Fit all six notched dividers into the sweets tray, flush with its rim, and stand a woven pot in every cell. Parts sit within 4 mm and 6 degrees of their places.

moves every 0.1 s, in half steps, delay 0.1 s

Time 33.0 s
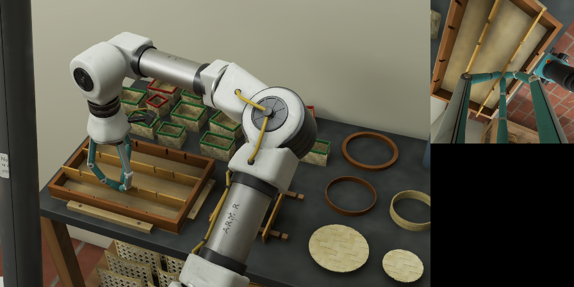C541 R439717466500600499462499407000t500492699i504504699m496504699e515642421

R497494499
R497492499
hold
R497496499
R497500499
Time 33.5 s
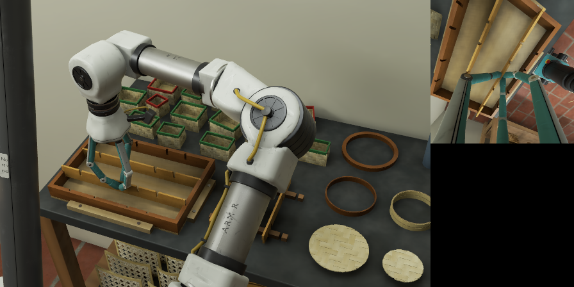C541 R439716466500600499462499407000t500492699i504504699m496504699e515642421

R498504501
R497506499
R497506499
hold
hold
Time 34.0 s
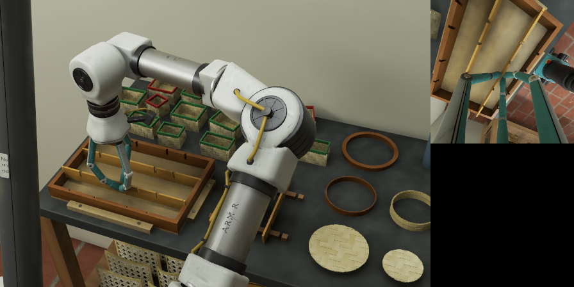C541 R439717466500600499462499407000t500492699i504504699m496504699e515643421

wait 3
R497502499
R497506497
R497510497
R497512497
hold
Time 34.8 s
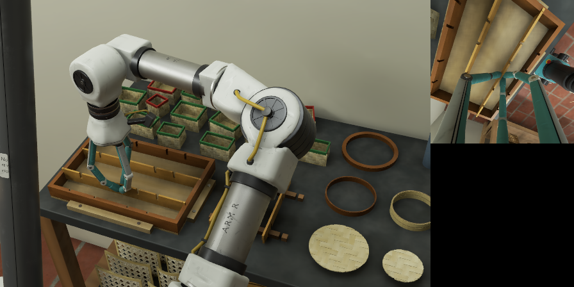C541 R439719466500600499462499407000t500492699i504504699m496504699e516643422

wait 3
R497500499t500510497i488493495m511493495
Rt500501500i500500501m500500501
Rt500499500i501500500m499500500
R497494499t500499499i501500499m499500499
R497484499t500498499i501500499m499500499
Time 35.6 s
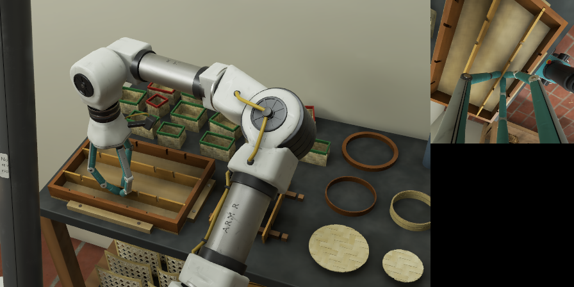C541 R439720466500600499462499407004t500490699i506505700m495505699e516644422

R499472498t500498500i502501500m498501500
R501452497499502498500t500496500i505502500m495502500
R506440498499506498500i505502500e498478484
R521444499502518499500t500499500m496501500e510478475
R541460496502532499500m498500501e526482467
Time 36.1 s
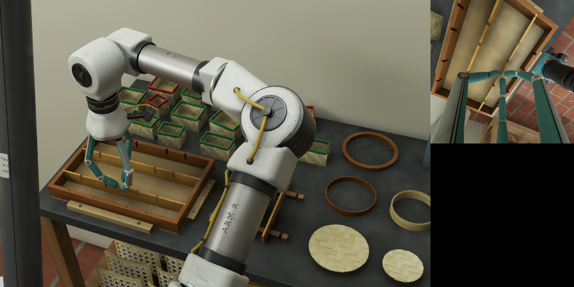C541 R440712466501600499460499408014t500485699i511507699m490507699e515640419

R573480495500554500500i501500500
R600492493500574500500
R622496491500590500500t500500501
R637498490500600500500
R643498490500606500500e588524427
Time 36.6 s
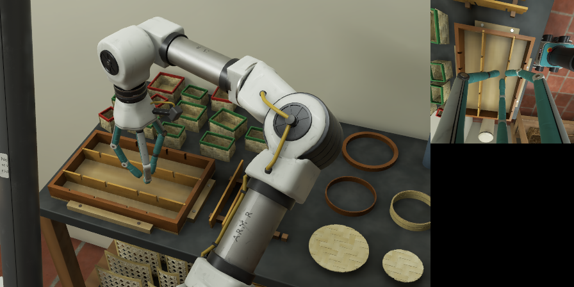C541 R459709465500600499422500438015t500486700i512507699m488507700e529639406

R645498489500608500500e583530429
R641502489499606498500e581544436
R633506490501600497500e572544440
R612522491499586498500
R590534495499568498500
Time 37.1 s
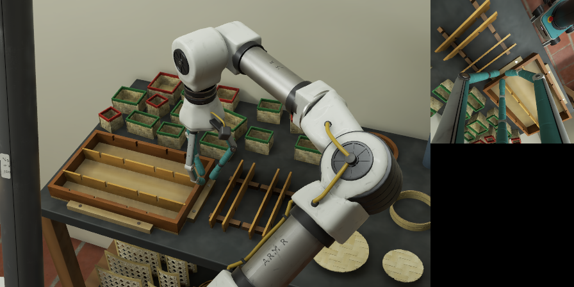C541 R490709463499600500401499511015t500486700i512507699m488507700e546646391

R558536496499546498500
R533530496501526497500
R514516497501512497500
hold
R497500499
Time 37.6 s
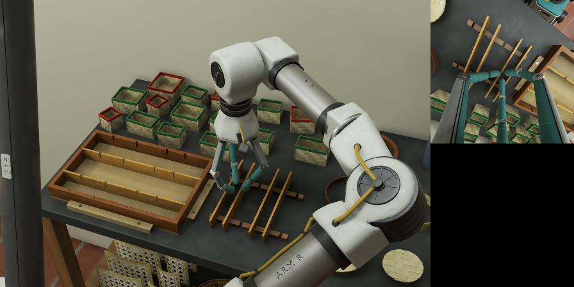C541 R501716462500600500408500538015t500486700i512507699m488507700e550650388

hold
hold
hold
R497508499
R497520499t500504500i498499500m503498500
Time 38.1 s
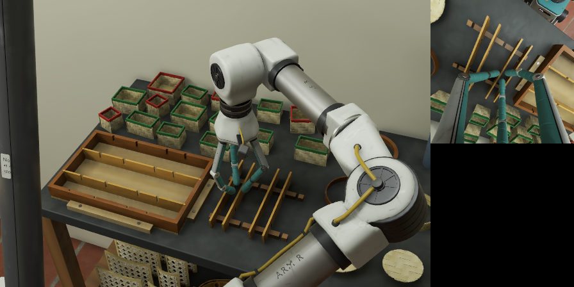C541 R501717462500600500408500538014t500486700i512507699m488507700e550650388

R497526499t500506500i496497500m505497500
R499524498t500506500m505497500
R497514499t500502500i496498500m505497500
R497506499t500501499i496497500m500499499
Rt500509497i493495497m508494496
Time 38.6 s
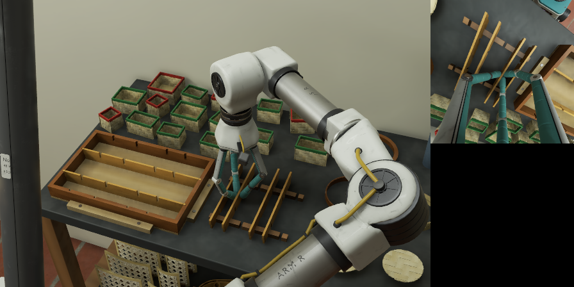C541 R501721462500600500408500538004t500490700i507505700m494505700e551652388

Rt500517493i486491492m516490492
Rt500522491i480487489m522485489
hold
Ri481486490
Rt500519492m519485490
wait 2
